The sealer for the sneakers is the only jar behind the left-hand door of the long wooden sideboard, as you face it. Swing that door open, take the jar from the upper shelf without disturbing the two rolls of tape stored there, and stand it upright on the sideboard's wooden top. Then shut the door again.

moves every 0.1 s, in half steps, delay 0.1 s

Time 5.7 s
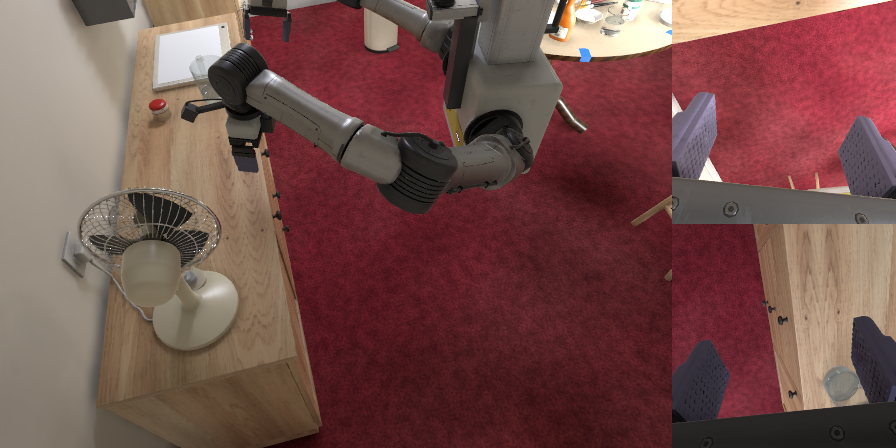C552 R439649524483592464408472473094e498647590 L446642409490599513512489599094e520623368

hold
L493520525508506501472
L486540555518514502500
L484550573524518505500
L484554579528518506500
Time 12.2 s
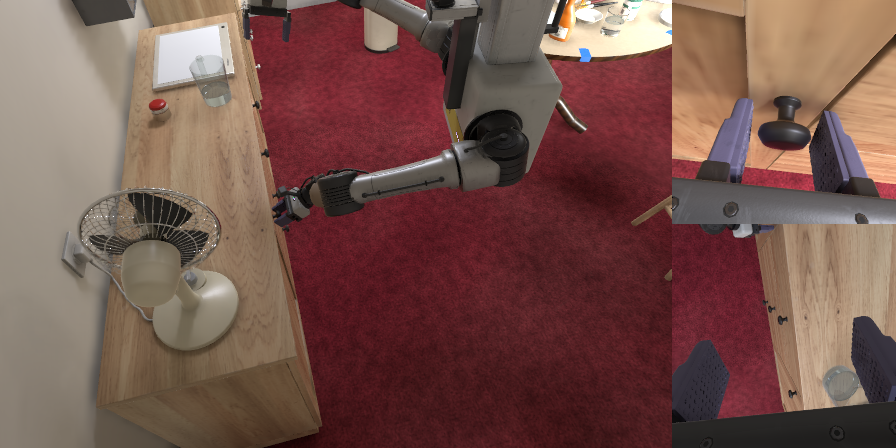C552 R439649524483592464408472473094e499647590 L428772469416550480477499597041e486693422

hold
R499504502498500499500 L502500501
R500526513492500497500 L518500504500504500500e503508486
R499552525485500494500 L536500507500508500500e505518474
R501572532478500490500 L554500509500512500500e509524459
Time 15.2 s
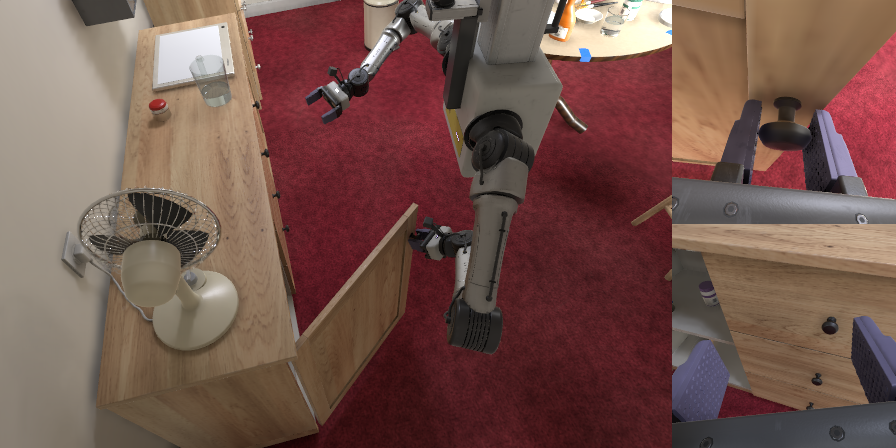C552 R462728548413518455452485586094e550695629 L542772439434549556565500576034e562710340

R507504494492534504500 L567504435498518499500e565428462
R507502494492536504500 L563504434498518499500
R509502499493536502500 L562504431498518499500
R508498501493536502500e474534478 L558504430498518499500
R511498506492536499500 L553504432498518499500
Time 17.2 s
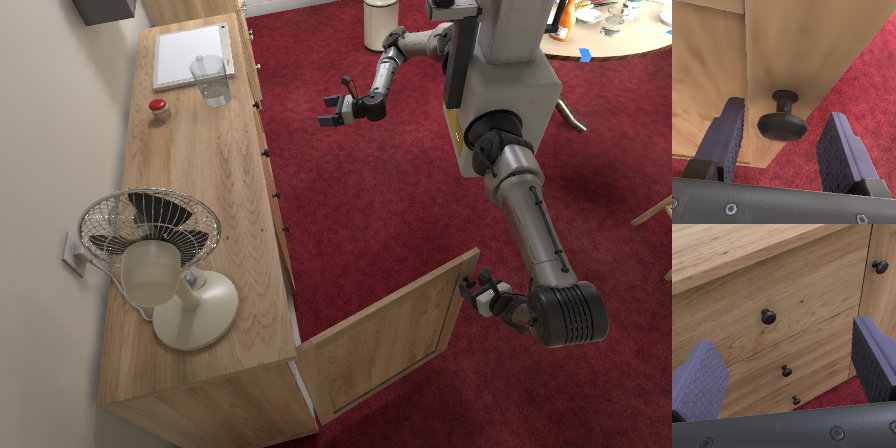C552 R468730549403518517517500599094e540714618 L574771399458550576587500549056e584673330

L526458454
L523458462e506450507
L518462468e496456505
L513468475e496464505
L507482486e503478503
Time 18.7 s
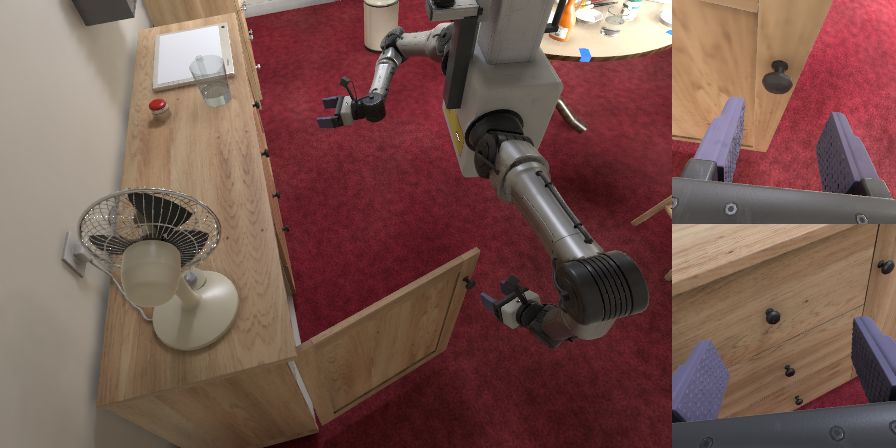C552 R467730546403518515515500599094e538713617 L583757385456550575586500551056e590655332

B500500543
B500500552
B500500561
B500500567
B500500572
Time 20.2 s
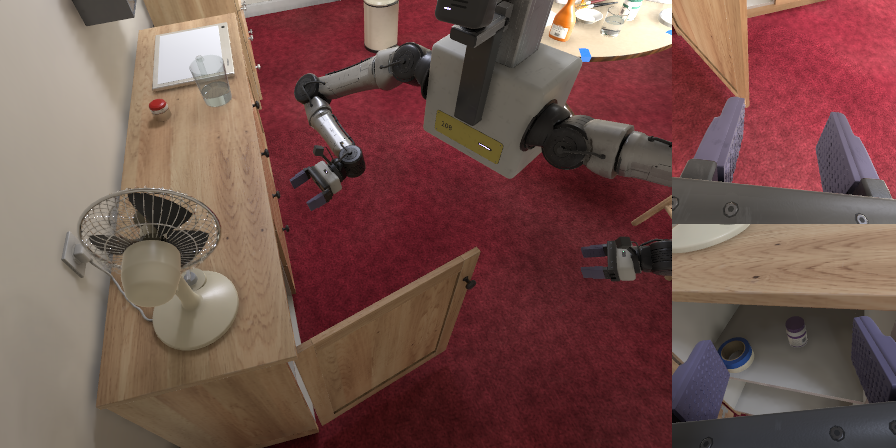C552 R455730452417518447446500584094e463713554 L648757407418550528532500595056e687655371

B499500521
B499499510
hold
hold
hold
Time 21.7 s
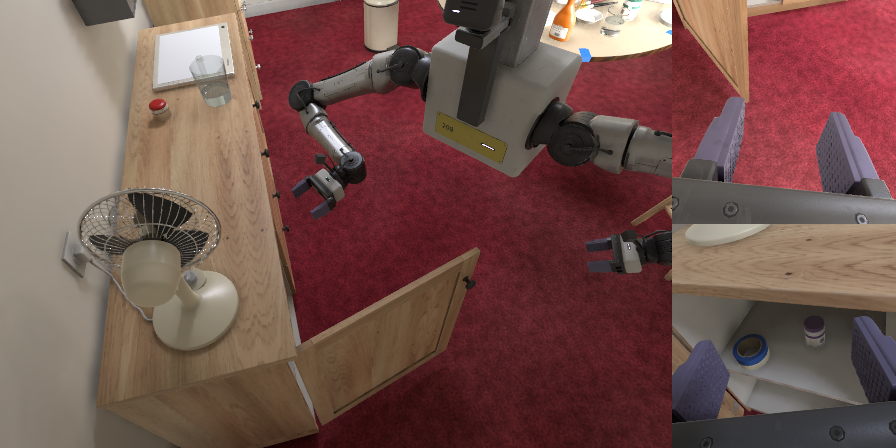C552 R457732445420518443442500581094e458715545 L652759411417550523527500596056e695657378

R500542500e500542500 L499542502e500542500
R500550500e502544501 L500550500e500552496
R500548500e502544501 L500548500e499548497
R499544502e500542500 L500544500e500544500
R499544502e500542500 L500544500e500544500
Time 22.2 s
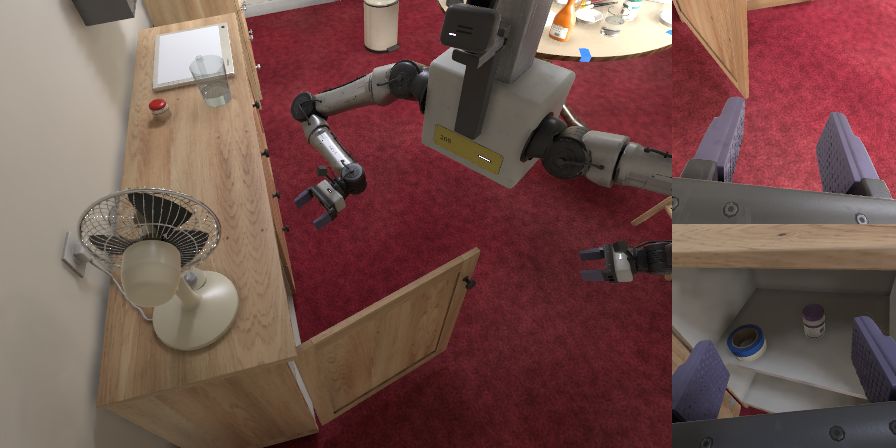C552 R457743445420518443442500581094e459725545 L652771411416550523527500596056e695668378

R500542500e500542500 L499542502e500542500
R500538500e500540500 L500540500e500538500
R500540500e500540500 L500540500e500540500
R500540500e500540500 L500540500e500540500
R500540500e500540500 L500540500e500538500
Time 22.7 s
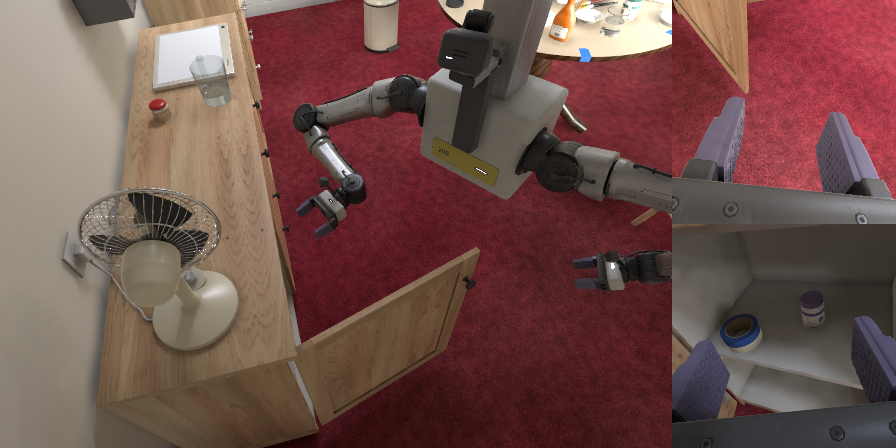C552 R457755446420518443442500581094e459736545 L652782411416550523527500596056e695680378

R500540500e500540500 L500540500e500538500
R500534500e498538499 L500532500e501532503
R500520500e496530499 L500520500e500518504
hold
hold
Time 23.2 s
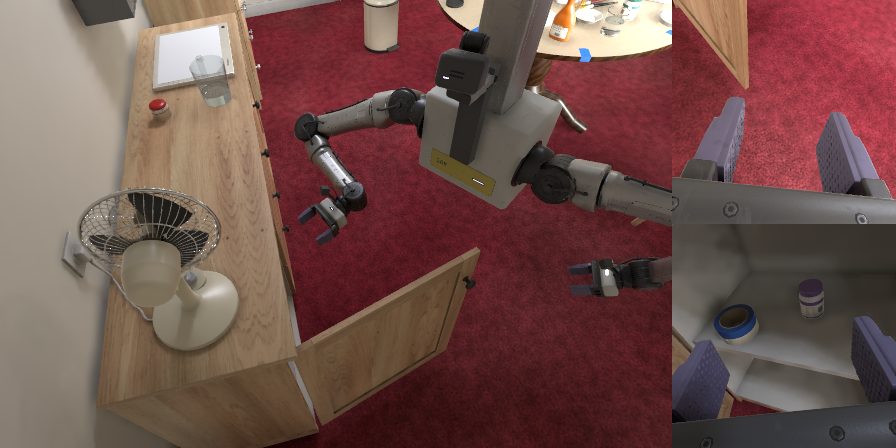C552 R457763446420518443442500581094e458746545 L652791411416550523527500596056e695689378

hold
hold
hold
R480516490501502496500
R457530478504504495500
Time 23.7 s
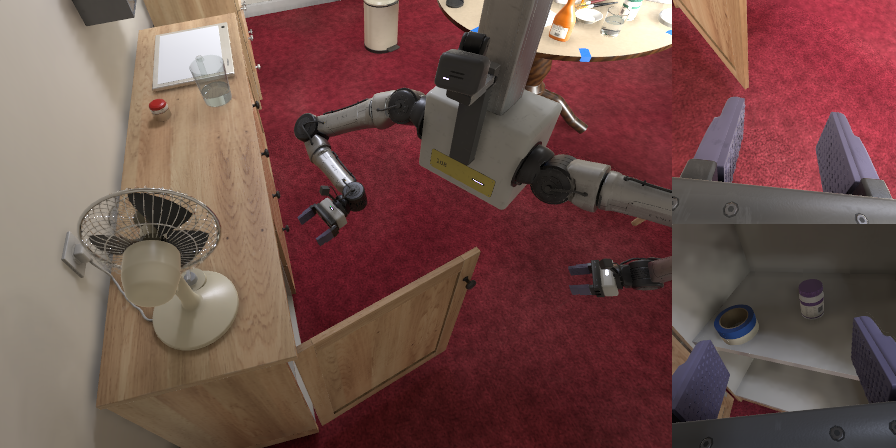C552 R456763445420518443442500581094e458746545 L652790411416550523527500596056e695689378

R439538469505506491500
R428544465506506489500
R422548463506506489500
R420550462506506489500
R421550460507506488500
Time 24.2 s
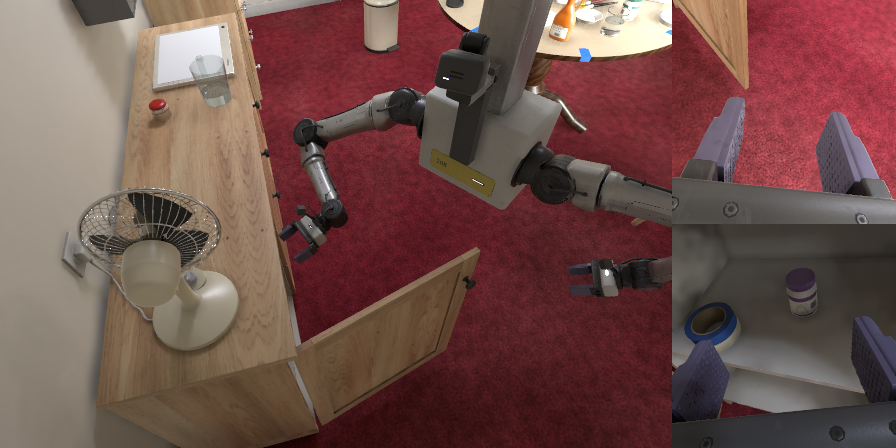C552 R438775436419528449447500585094e457748539 L652790411416550523527500596056e695689378

R421548460507506488500
R419548459509506488500
R419548459509506488500
R419544459507506488500
R421542460506504489500
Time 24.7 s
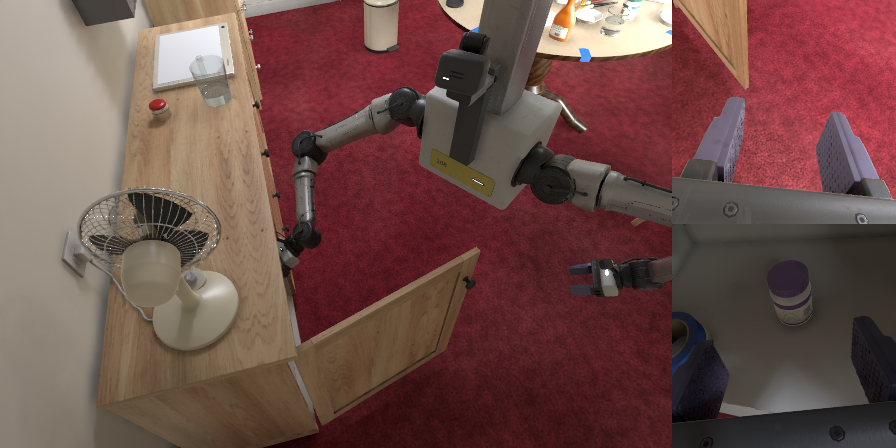C552 R415788425420540456452500588094e456751526 L652790411416550523527500596056e695689378

R428538463506502489500
R439532469505502491500
R448526474505502493500
R459520478504500495500
R479510488501500496500
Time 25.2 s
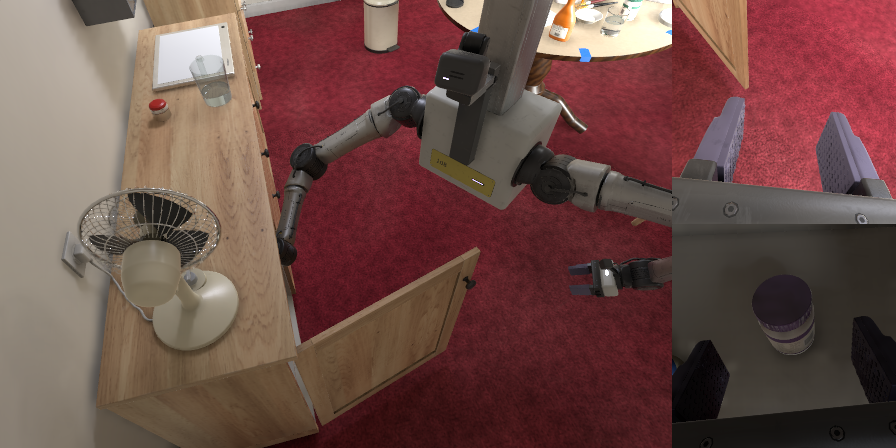C552 R398797416422549460454500589094e456752511 L652790411416550523527500596056e695689378

hold
hold
R499500502
hold
R493510495
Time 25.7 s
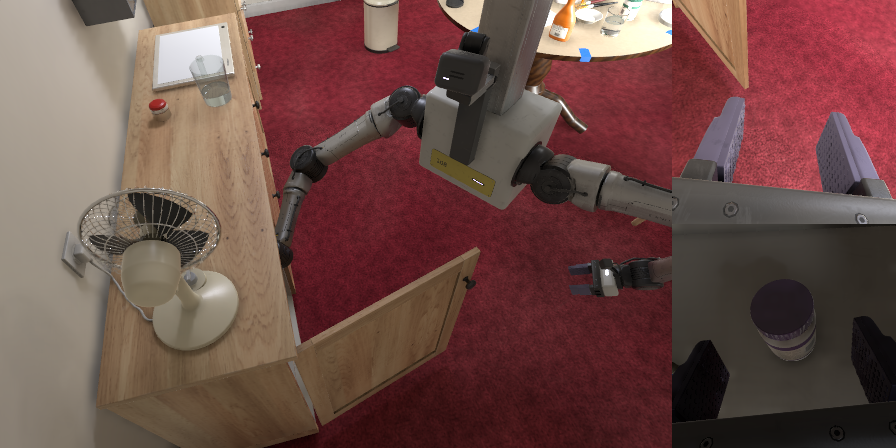C552 R396798415423550460454500589094e456751508 L652790411416550523527500596056e695689378

R484530492
R477548487
R470556483
R465552480
R465544480
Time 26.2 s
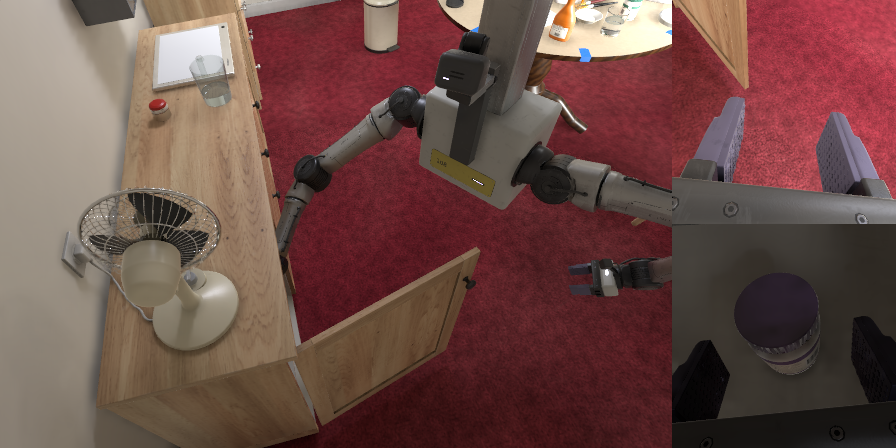C552 R390809412423550460454500589094e459755500 L652790411416550523527500596056e695689378

R469532484502500501500
R475522487
R482514491
hold
hold
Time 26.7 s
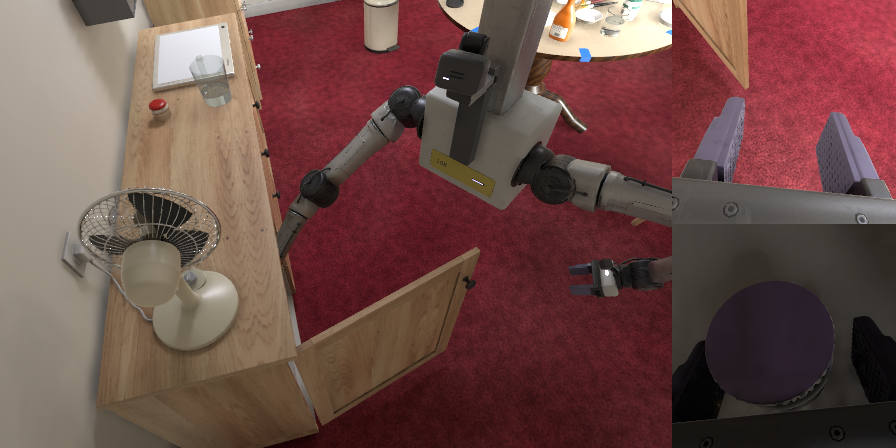C552 R383816408423550461454499589094e465755483 L652790411416550523527500596056e695689378

R499500502
R499500502500500500460
R501500498500500500460
R500500500500500500460
R500500500
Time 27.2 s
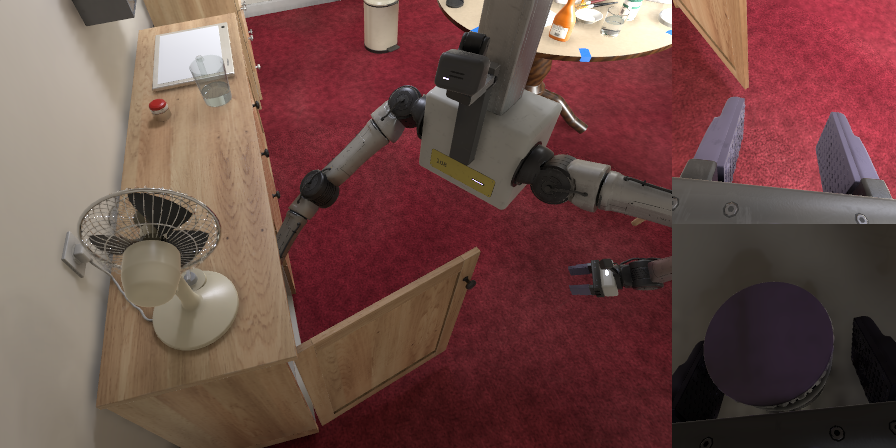C552 R383816409423550461454499589094e465755483 L652790411416550523527500596056e695689378

hold
R500500500500500500460
R501500498500500500460
R501500498500500500460
R500500500500500500490
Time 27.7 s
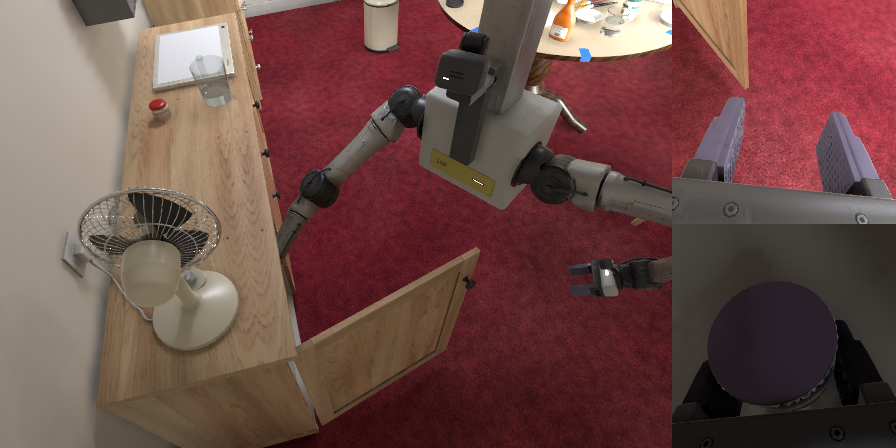C552 R383816409423550461454499589063e465755483 L652790411416550523527500596056e695689378

R500500500500500500490
R502496501500500500490
R504488501
R509480505
R517472511
R517474511
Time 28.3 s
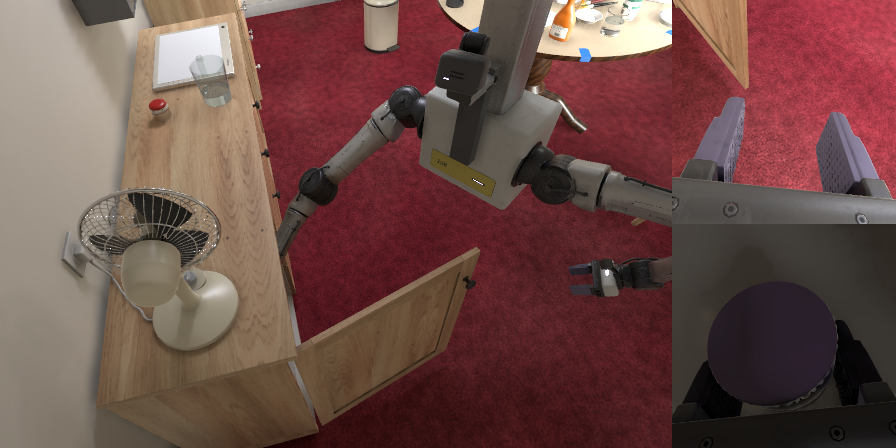C552 R385813409423550461454499589063e462755490 L652790411416550523527500596056e695689378

R509486505
hold
hold
hold
hold
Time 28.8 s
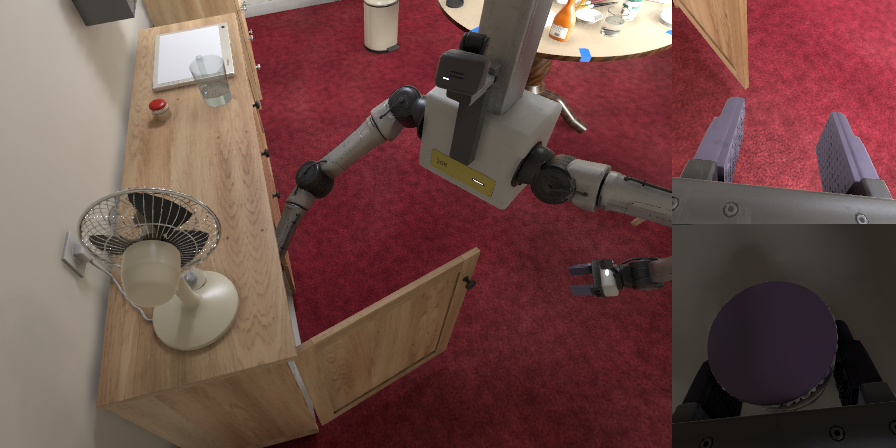C552 R387810410423550461454499589063e461755493 L652790411416550523527500596056e695689378

hold
R497498501
hold
hold
hold
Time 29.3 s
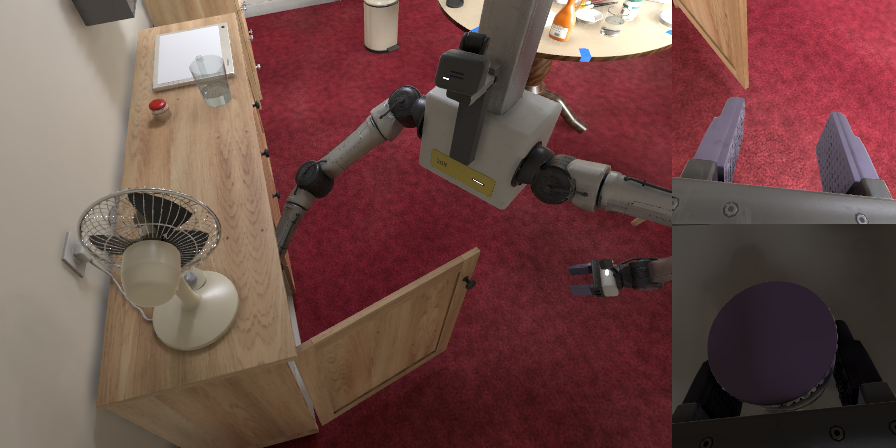C552 R386810411423550461454499589063e461755493 L652790411416550523527500596056e695689378

R523494513
R550490525
R572486537
R585482542498498499500e488500583 L497504501
R592478540 L483524489494506498500
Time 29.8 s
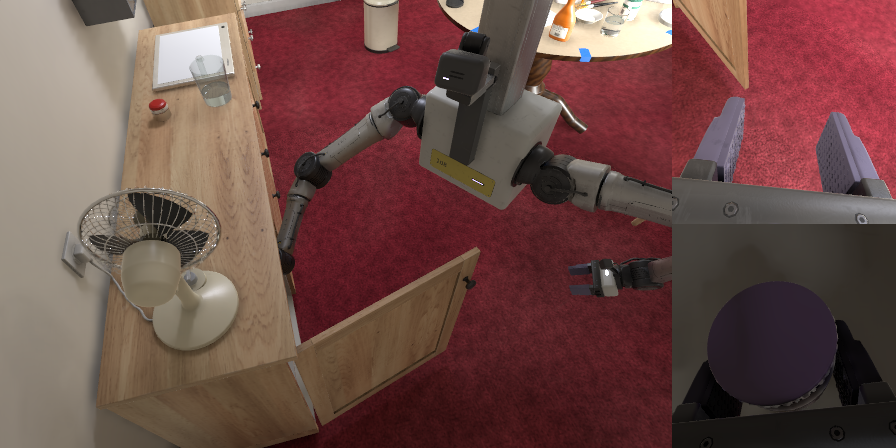C552 R398808417423550461454500589063e459756505 L652791411416550523527499596056e695689378

R593476537500496500500 L464546476489512496460
R593472532 L447560465485514494460
R593466530500496500500 L437566462481516493460
R595462525500494500500 L431566457479514492500
R596456518500492500500 L428564452479512492500
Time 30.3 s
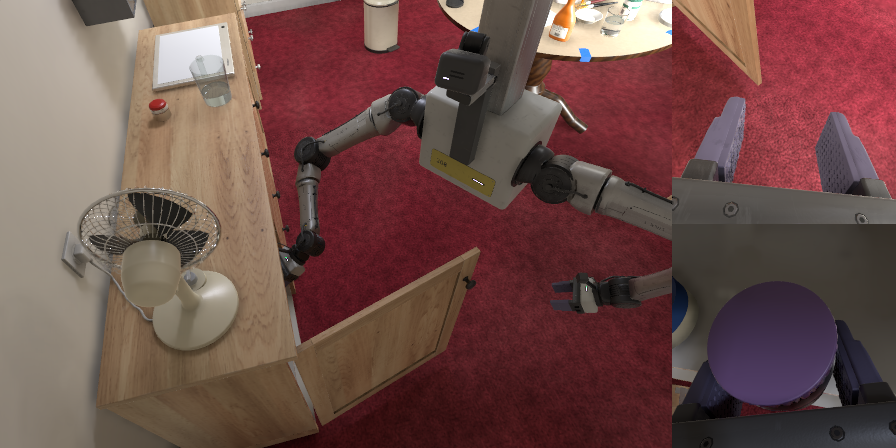C552 R424800426425550458451500587063e458755523 L640805403422557526538510592051e694699375

R593450507500488500500 L425560449477510492460
R587442496499486502500 L424554446477510492463
R577430488499486502500 L420548445478510490500
R568420483500486500500 L418540444478510490500
R556410482498486499500 L416532443478510490500
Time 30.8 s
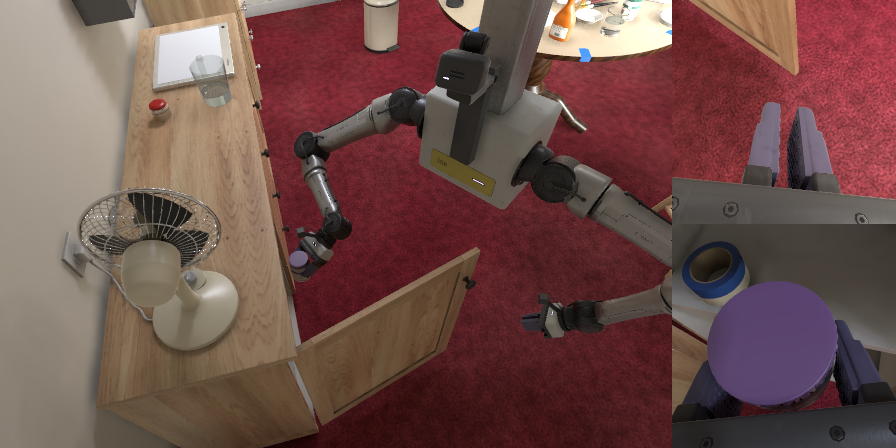C552 R450782426431550448440500580063e457752528 L616821388430568521550526583001e687718368

R544402484498488499500 L416526439476510491500
R532396488500492500500 L414516434476510491500
R523394489500494500500 L414506432476508489500
R514394490 L418496427474506488500
R507392494499498502500 L421488430476504489500
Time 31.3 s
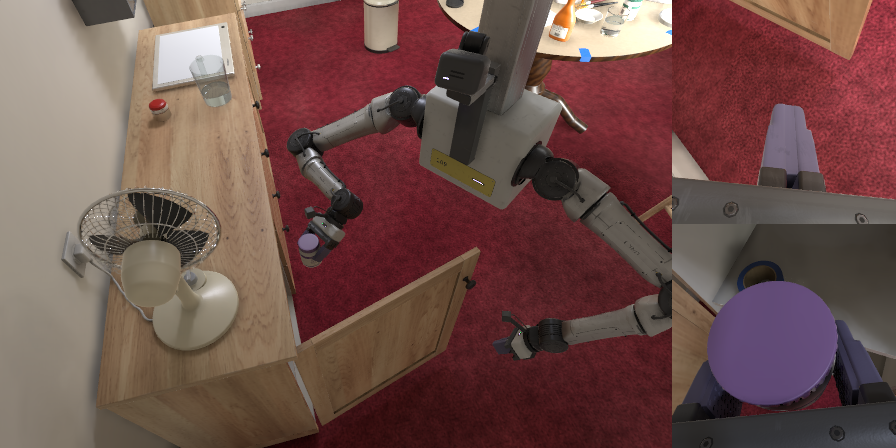C552 R458757424435550443435500576063e453746523 L595825372438577511559537572000e678726363

R501392498 L418476438489496494500
R496392500500498500500 L414464449503490497500
R487394501 L411454459511488500500
R476396506 L411448465515488501500
R462404516 L415442475517488500500
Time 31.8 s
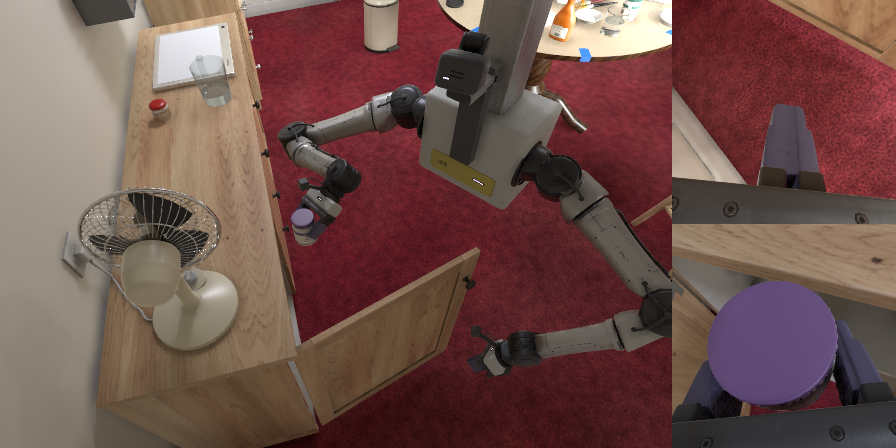C552 R457728424435550443434500575063e448733517 L572816357441580506556536574000e665728355

R448414526 L416434484519492501500
R432432534 L419430494520496503500
R419448540 L421428501519498505500
R411470544 L423424506519500505500
R408486547 L425420513520502503500
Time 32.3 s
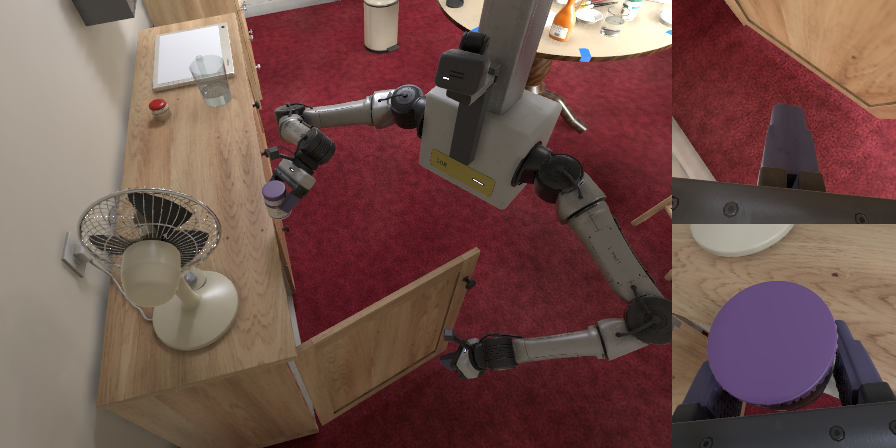C552 R439709432435550442434500575063e445720527 L549797354439577517552522583000e652726349

R405498548 L431418519520502503500e457484484
R405506548 L433418526519504505500e454484485
R406510546 L437418532519506505500e455488488
R409516545 L444420535518508502500e459486489
R420528537 L453428534516508502500e463484491
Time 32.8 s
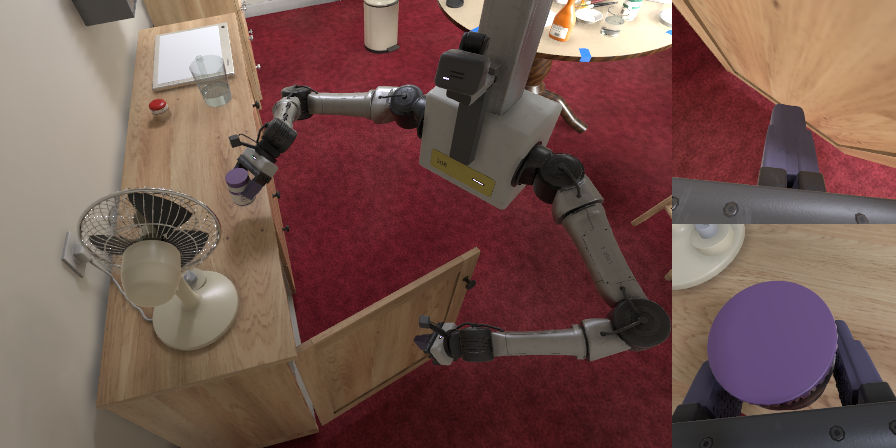C552 R411710446435550442434500575063e450716548 L530773362438570535555507583000e638721344

R437540526 L458434532514508503500
R464550512 L467444531512506502500
R484552503 L476452525510506502500
R496544499 L486474514
R501530498 L494492504
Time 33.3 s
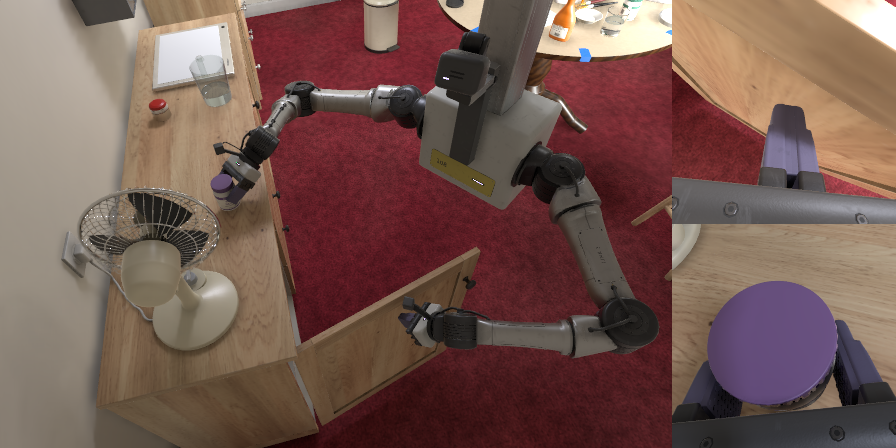C552 R401722449435550442434500575063e452718553 L522759369439565545560500580000e632719343

R503516499
L500500500
hold
hold
hold
hold
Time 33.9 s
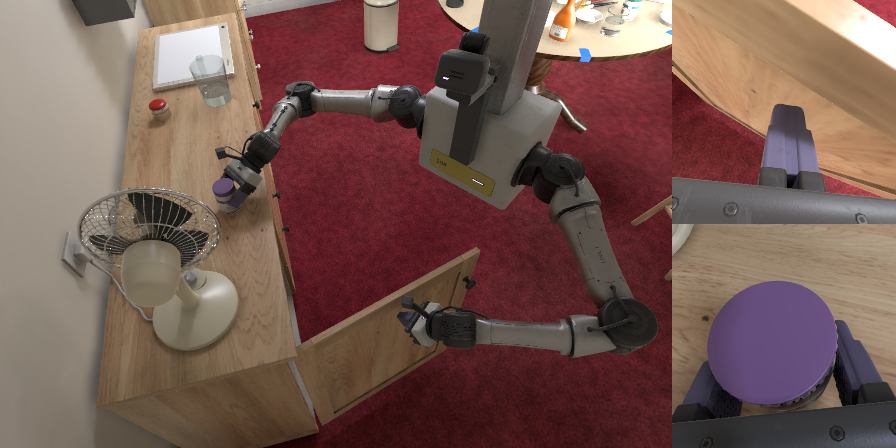C552 R401724449435550442434500575063e452719553 L521759369439565545560500580000e631719343

R500504500500500500531
hold
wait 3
R500500500
hold
hold
